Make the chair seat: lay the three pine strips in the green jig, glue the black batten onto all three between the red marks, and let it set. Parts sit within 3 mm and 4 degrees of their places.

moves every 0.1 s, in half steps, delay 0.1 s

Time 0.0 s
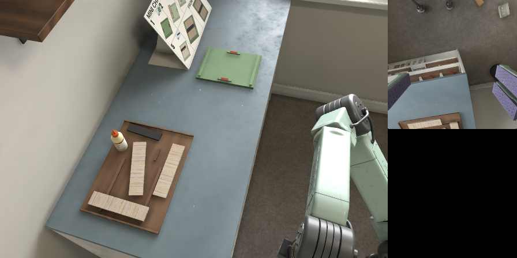C558 R538685274500600500450500413120e573658350

hold
B503498501
B510493505
B520486511
B531479516
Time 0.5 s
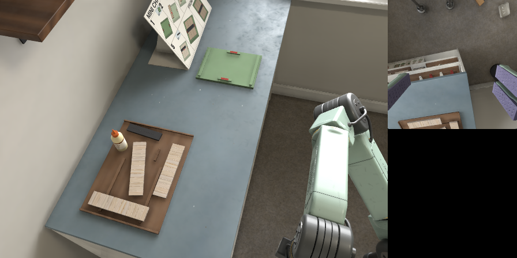C558 R536685276500600500451500413120e572658352

B541473520
B548468524
B552465526
B555463527
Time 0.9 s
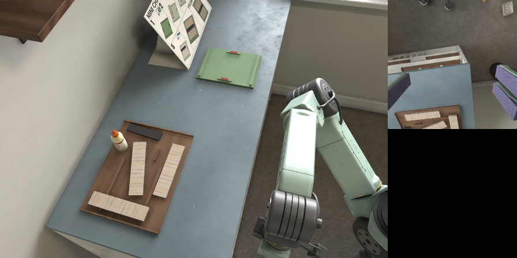C558 R524685289500600500457500410120e554658367

B557462528
B555463528
B551466526
B546470523
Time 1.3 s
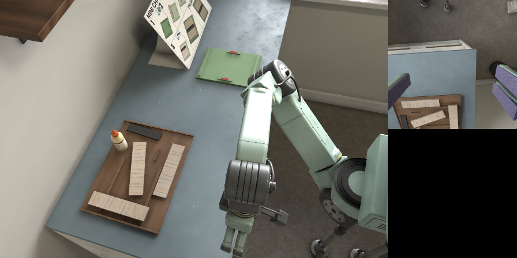C558 R509685303500600500465500406120e532658383

B539474520
B530480516
B521486511
B510493505
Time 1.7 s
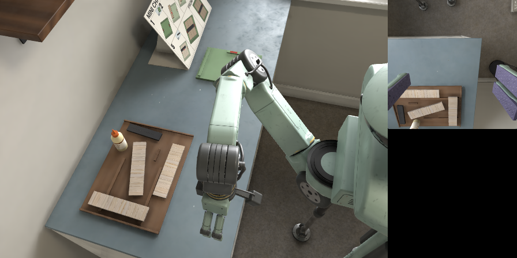C558 R500685309500600500469500405120e521658390

hold
hold
hold
hold
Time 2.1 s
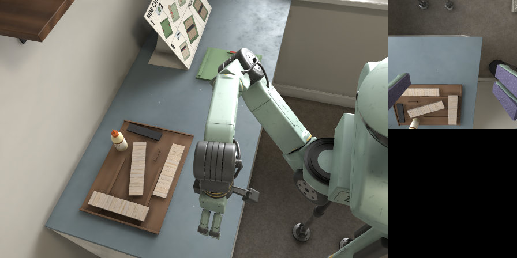C558 R499685310500600500469500405120e518658392

hold
hold
R491506508500504500460
R479516518500510500460
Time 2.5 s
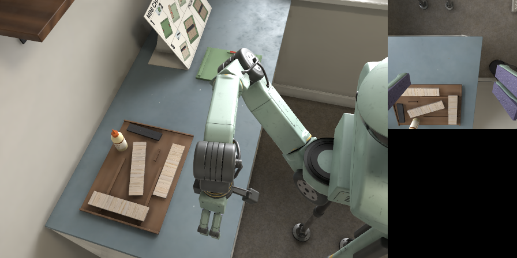C558 R499686310500600500469500405119e518658392

R459530534500520500460
R441540545502528502460
R429548556502534502460
R424552561500538502460
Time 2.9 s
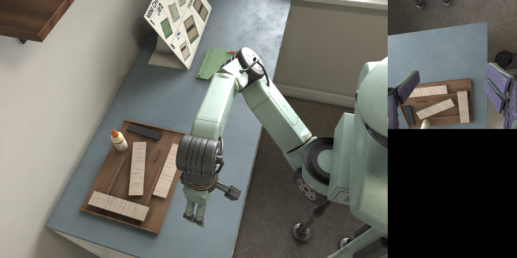C558 R490692318500600501455501411094e520662396

R422556565500540502467e520522529
R418556566502540502500
R418556566502540502500
R418556566503540504500
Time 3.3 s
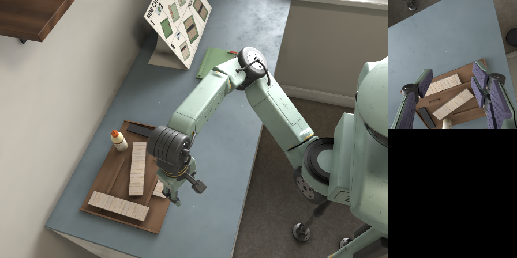C558 R474704331500600502432501427058e523667401

R418556566503540504500
R420554563503538504500
R418556564501540504500
R418556564501540504500
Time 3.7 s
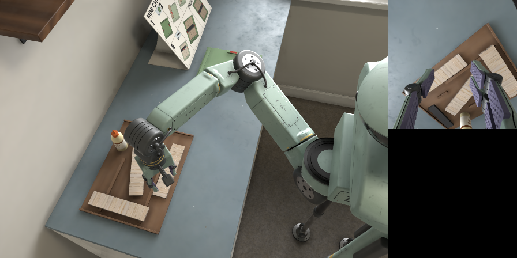C558 R457715345500600503414502449057e522671404

R418556566503540504500
R417558566503540504500
R418556564503540504500
R423554559503538504500
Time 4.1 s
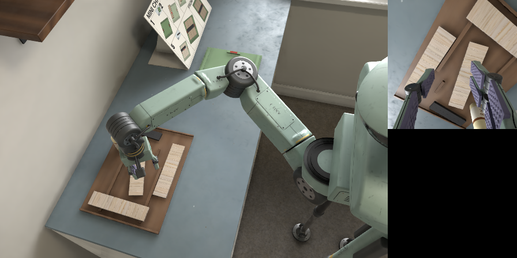C558 R441727359500600504403501475057e518677403

R434552553502532502500
R448546540502524502500
R466534525501516504500
R482522511501508504500
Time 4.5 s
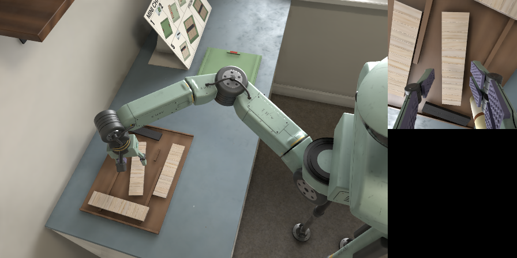C558 R428738369501600505400501497057e511683400

R494510503
hold
hold
hold
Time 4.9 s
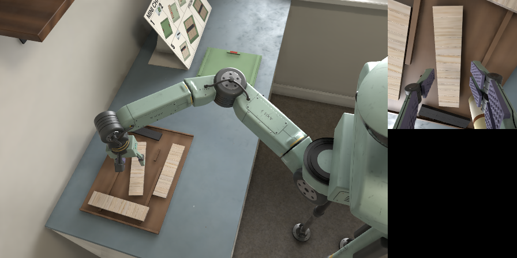C558 R427740370500600505400500499057e511684400

hold
hold
R500500498
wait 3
R504506501498500502500
R509514502497500507500
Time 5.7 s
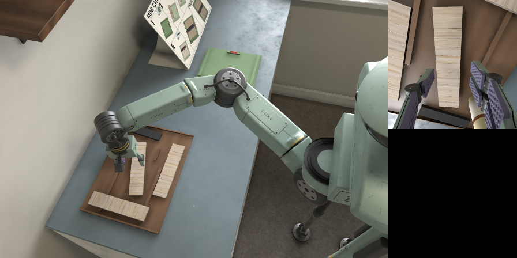C558 R427740369500600505400500499057e511684400

R511524506498500511500
R511532506498500511500
R509532504498500509500
R504528501
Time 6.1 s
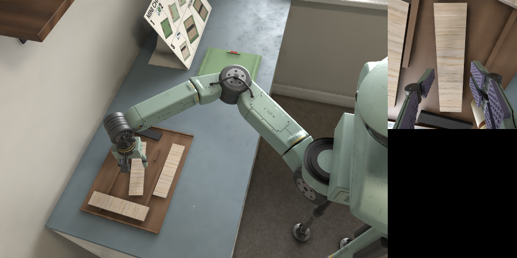C558 R429745370493600504400493499057e516687406

R500518502
R498512500
R498506500
hold
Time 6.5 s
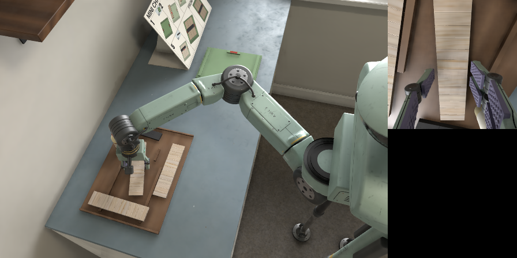C558 R429748371492600503400492499057e517689406

hold
R500500500500500500486
hold
hold
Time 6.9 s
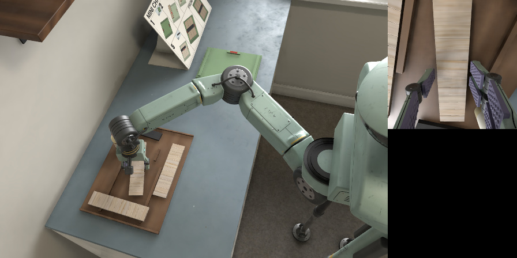C558 R429749371492600503400492499050e517689406

hold
hold
hold
R500500500500500500495
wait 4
R500492500
R502484502
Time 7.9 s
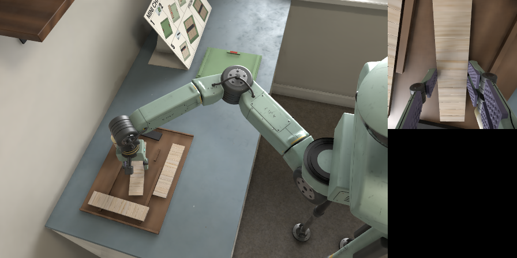C558 R429749371492600503400492499047e517689406

R505472507500502500500
R511464514500508500500
R524466532498518500500
R542474551498526500500
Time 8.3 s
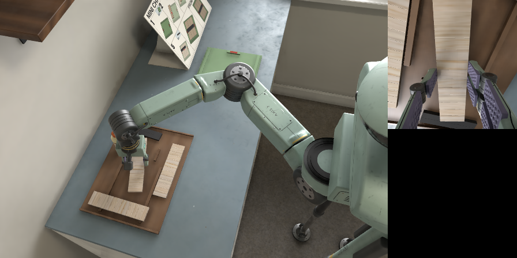C558 R431743373492600503400492502047e518686407

R556486573498536498500
R564494582498542498500
R569500589498546498500
R571502591498546498500
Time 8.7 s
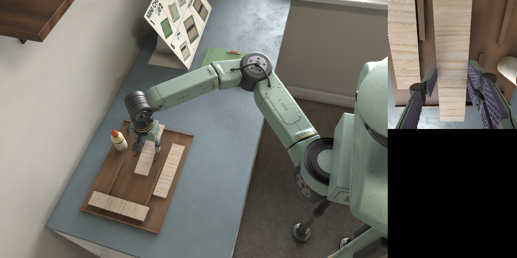C558 R445740390493600504406492532047e535683415

R573502590497546496500
R571502591498546498500
R569500589498546498500
R569500589498546498500
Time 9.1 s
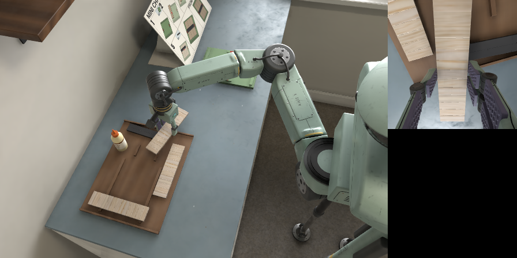C558 R460741409495600504422493562047e552683420

R571500589498546498500
R571500591498546498500
R569500587498544498500
R569502589498546498500
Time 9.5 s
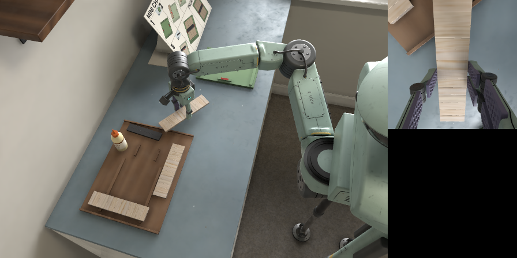C558 R473740425496600503443495582047e564682422

R571502591498546498500
R569500589500544498500
R571500591500546498500
R571500591498546498500
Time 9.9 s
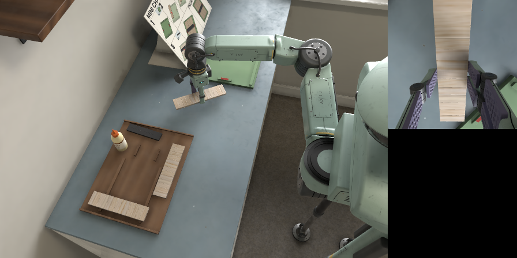C558 R490741445498600502476497597047e578682422

R571500589498546498500
R569500589498546498500
R567502587500544498500
R566504585500542500500
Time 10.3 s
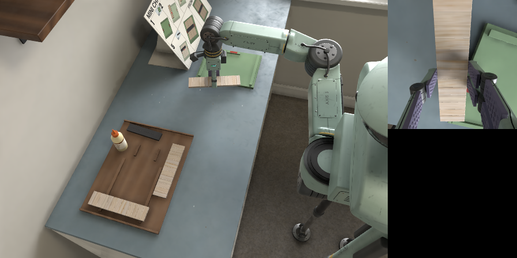C558 R503741462499600500506500600047e583683421

R553508570498534502500
R540512554499528504500
R520514533499516504500
R510512519
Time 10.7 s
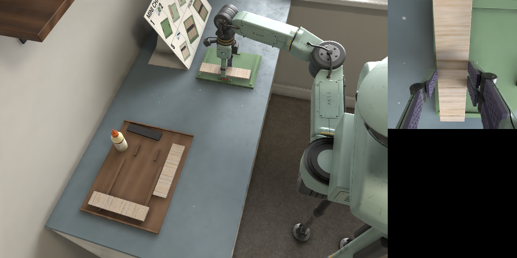C558 R513743475498600499529501596047e586685421

hold
hold
hold
R500512500500502502500
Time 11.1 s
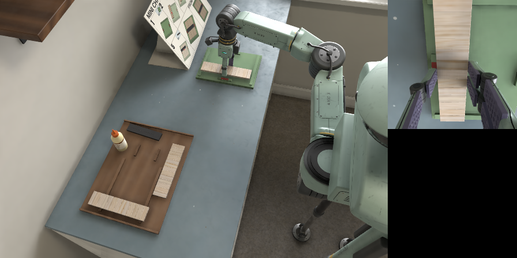C558 R514744476497600499530502596047e587686421

R502522500
R503518495
R503506493
R503502493500500498500
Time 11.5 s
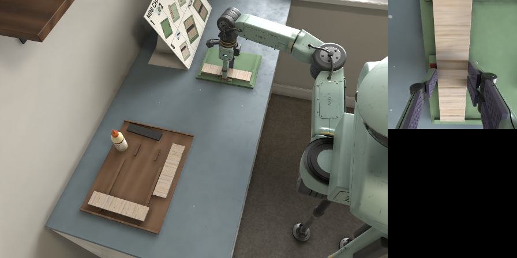C558 R514747476496600499531502595047e588687421

R502504498497500496500
R500506500495500495500
R500506500495500495500
R500504500
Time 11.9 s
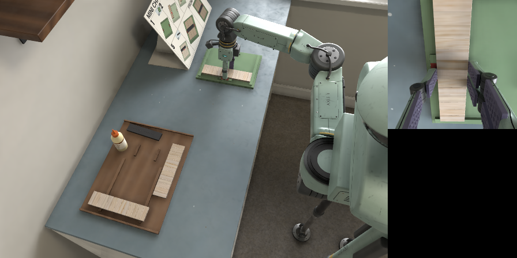C558 R514748476498600498530503595047e587688422

hold
hold
R500500498500500500510
R500500498500500500506
hold
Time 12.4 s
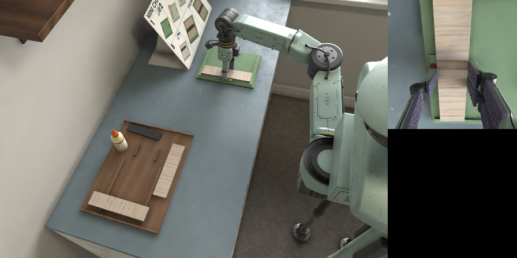C558 R514748476499600497530503595047e586688422

hold
hold
hold
R500492500
R497484496
